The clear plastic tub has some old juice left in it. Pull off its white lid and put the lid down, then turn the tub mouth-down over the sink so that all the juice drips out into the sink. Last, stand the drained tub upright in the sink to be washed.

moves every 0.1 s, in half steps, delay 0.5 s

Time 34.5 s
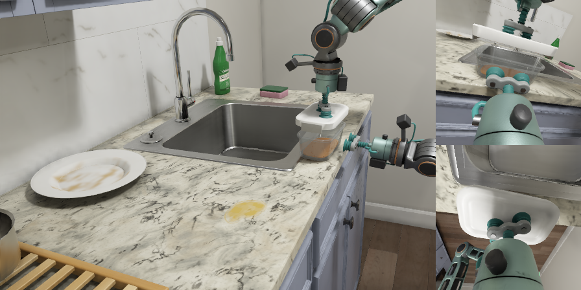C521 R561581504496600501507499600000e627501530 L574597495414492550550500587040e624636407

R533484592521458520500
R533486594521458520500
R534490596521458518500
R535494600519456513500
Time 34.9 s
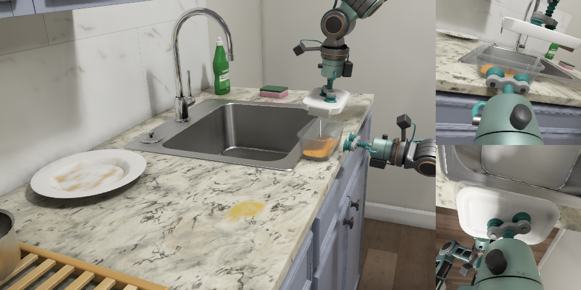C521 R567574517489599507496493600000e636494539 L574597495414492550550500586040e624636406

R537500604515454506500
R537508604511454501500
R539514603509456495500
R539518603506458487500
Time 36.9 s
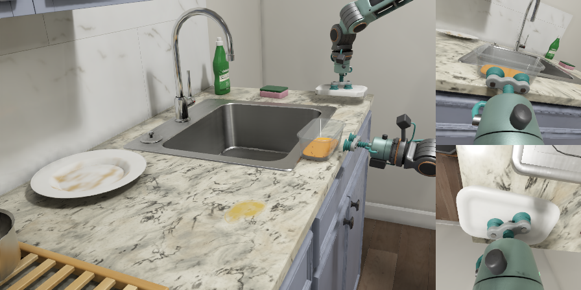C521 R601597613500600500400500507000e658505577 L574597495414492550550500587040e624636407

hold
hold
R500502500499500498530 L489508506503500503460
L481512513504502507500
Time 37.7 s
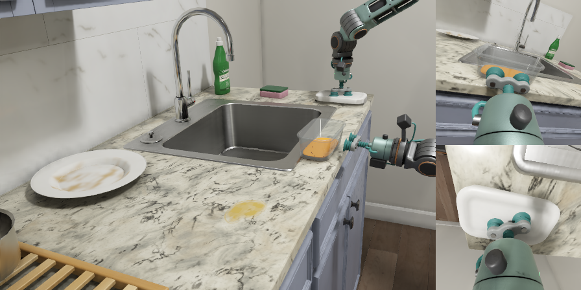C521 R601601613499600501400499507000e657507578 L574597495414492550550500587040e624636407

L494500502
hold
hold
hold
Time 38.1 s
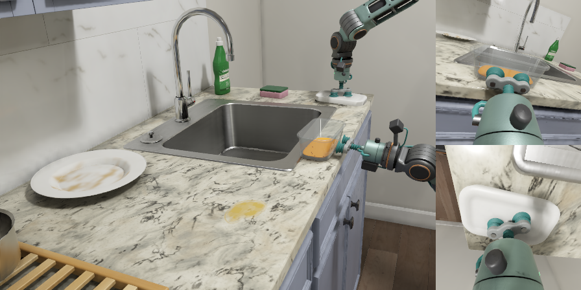C521 R601602613499600501400499507040e657507578 L570599498414488550551500586000e620635406

R500490500 L498488501
R500476500 L495472504500502500500
R499458498498502501500 L492446507500504500500
R496442493499506503500 L489424510500506500500e478488535
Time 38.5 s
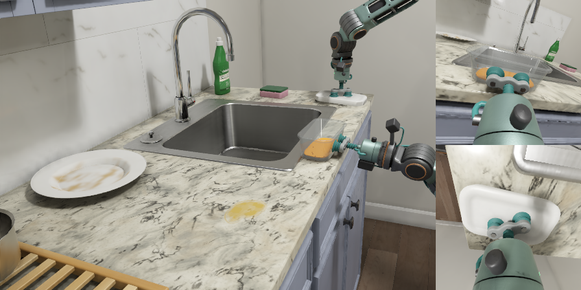C521 R601602613500600501400500507040e657507578 L568599498414488550551500586000e618634406

R491430480499520511500 L481404519499510498500e465480547
R487428466497534518500 L472394528499512498500e445468556
R484440457495542523500 L453404547500516500500e420452544
R480458454496546525500 L433428564500520500500e403442518
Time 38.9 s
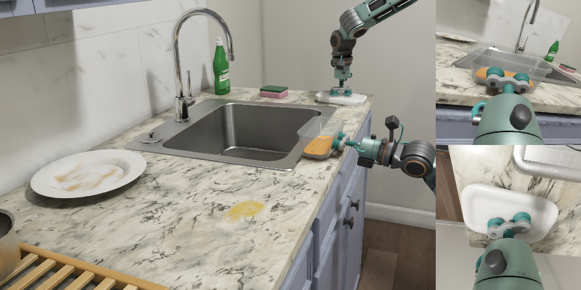C521 R601599613500600501400500507040e657506577 L568596499415488551551500586000e617634407

R478470453494548527500 L420460575499522498500e401438493
R477474451494550527500 L411486582499524496500e398428477
R482476451494550527500 L411500582499524496500e399416477
R482476451496548527500 L414504577497522497500e414414489
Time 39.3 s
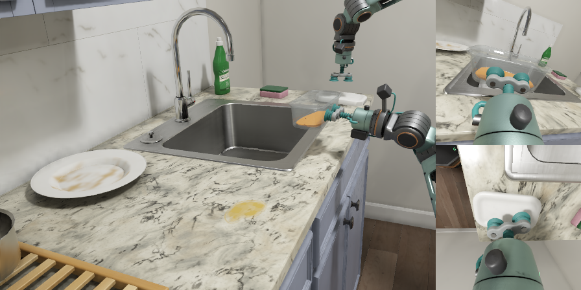C521 R600585609492600500403492521040e665498576 L564577503418489556557500582000e609629418

R482476451496548527500 L425506567497520497500e440428503
R480476452494550527500 L442506553496516499500e464448512
R480476452494550527500 L467504528485510513500
R482476451496548527500 L487502506472504528500
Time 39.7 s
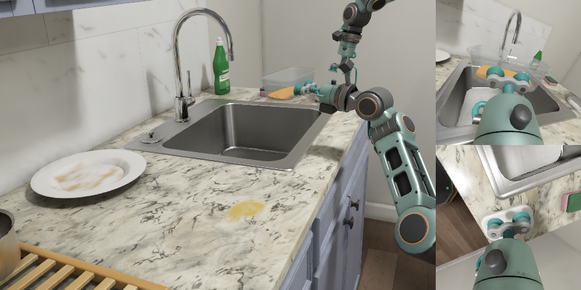C521 R595577599473596503420476555040e678496580 L548566519428490568569500573000e588615420

R483478455496542525500 L497502497456502544500
R485482463496536520500 L499504496447504556500e465450476
R489488474498528513500 L497506499441506562500
R492492484499520511500 L496510499437506563500
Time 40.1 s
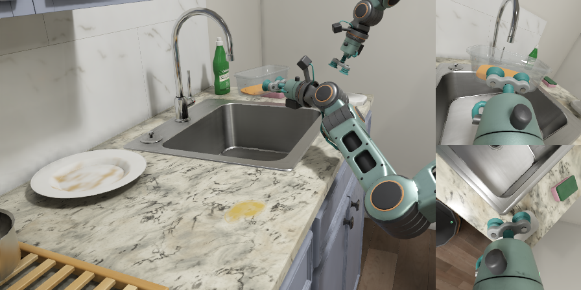C521 R591572588456589513452465580040e684496582 L532566534438492578578501563000e575600420

R497496491498510507500 L496512499441508562500e473442482
R499498498 L500514500446508558500
L500512500453508556500
L498508501456508552500
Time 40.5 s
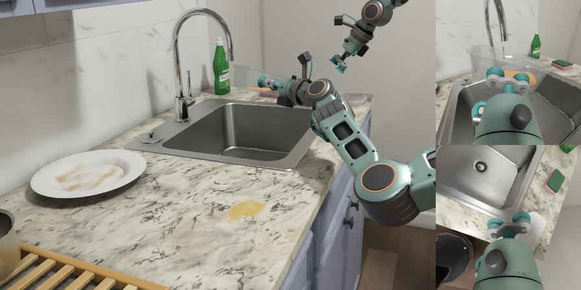C521 R588567578447581526486462591040e681493578 L530566535441497581572543554000e568591417

L497504499460508549500e487458494
L500498500460508549500
L503496501458508552500
L501494502455506555500
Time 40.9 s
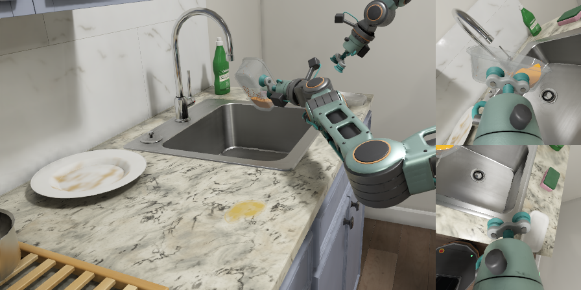C521 R586566576446578530497462593040e679491577 L530569535444506583541588522000e562578413

L501496502453508560500e493446504
L501496504448510566500
L503496503443510570500
L503496503440508573500e501432521
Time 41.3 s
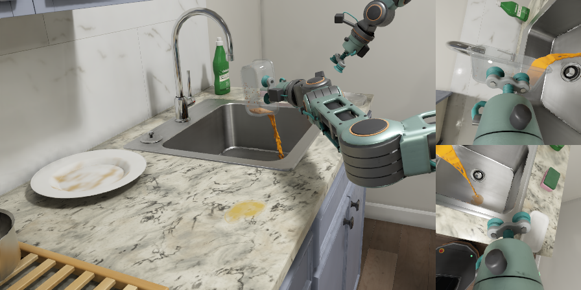C521 R586566576446579530496462593040e680491577 L530571535445510583503599490000e559568412

L503498503442508572500
L503498503446510566500
L503496501455508555500e506452519
L500498500467504540500
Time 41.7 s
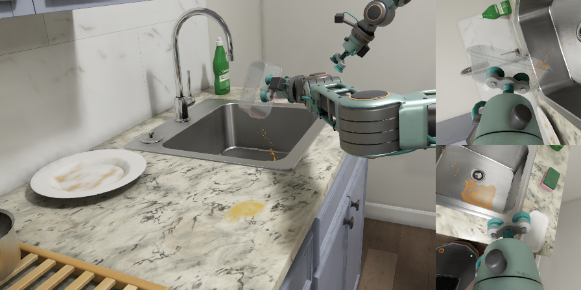C521 R586566576446579530496462593040e680491577 L530570535445514582458581458000e557556413

L501500502482502521500
hold
hold
hold
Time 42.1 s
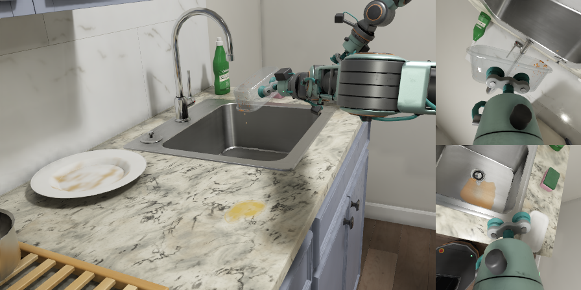C521 R586566576446579530496462593040e680492576 L531569536441517579425525439000e558541417

hold
hold
R500500500 L500500500501500502500
hold
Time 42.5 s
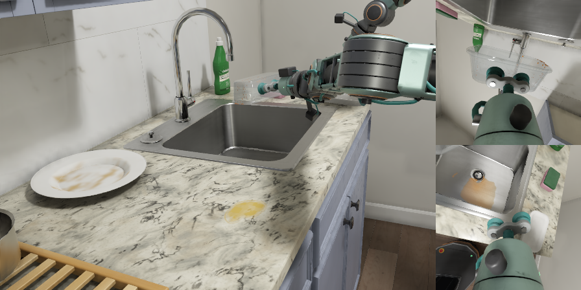C521 R586566576446579530496462593040e679491577 L531569536439518577421500438000e559536419

hold
hold
hold
hold
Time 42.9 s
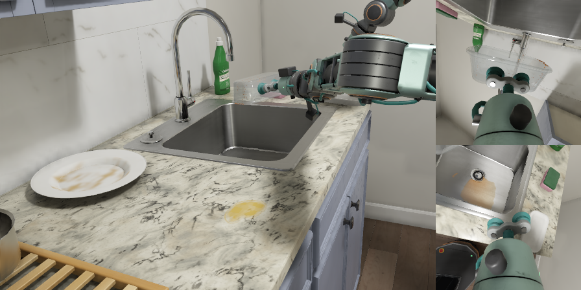C521 R586566576446579530496462593040e679491577 L531569536439518577421500438000e559536419

hold
L501500502518498477500
L501500502537494454500
L497502499553492436500
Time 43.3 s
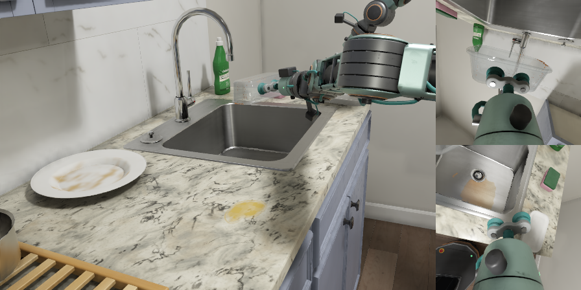C521 R586566576446579530496462593040e679491577 L531569536439518577421500438000e559536419

L497502499565490422500e491580473
L497502497570488413500
L497504499571488411500
L497504499572488413500e507584489
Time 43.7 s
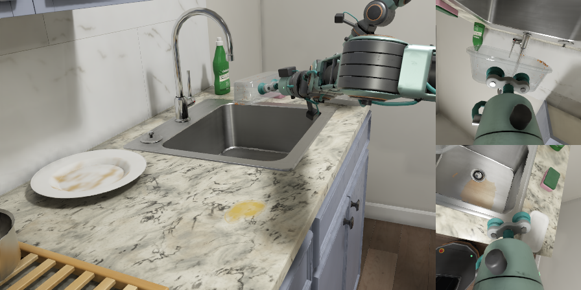C521 R586566576446579530496462593040e679491577 L531569536440518578422509438000e559538418

L502504499574488412500
L518502490574486412500e518590490
L536496482574482412500e525594492
L558486472576480418500e530592494
